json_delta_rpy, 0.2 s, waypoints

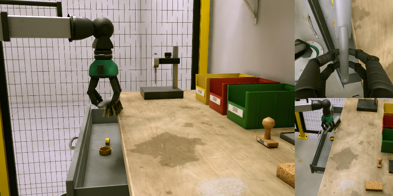R 418 673 976, 0 1 -100, 85 52 0, 15, tips 18 -15 146, 18 16 146, -18 16 146, -18 -15 145. Camera 1072 27 1178, -58 79 -20, 81 59 0

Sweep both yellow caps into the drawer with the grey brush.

{"arm": {"position": {"x": 23.1, "y": -31.5, "z": 0.0}, "rotation": {"roll": 0.0, "pitch": 0.0, "yaw": 4.5}, "grip": 0.00, "thumb": {"thumb_x": 0.0, "thumb_y": 29.9, "thumb_z": -17.5}, "index": {"index_x": 0.0, "index_y": -43.0, "index_z": -29.0}, "middle": {"middle_x": 0.0, "middle_y": -42.0, "middle_z": -26.0}, "ring": {"ring_x": 0.0, "ring_y": 40.0, "ring_z": -25.0}}}
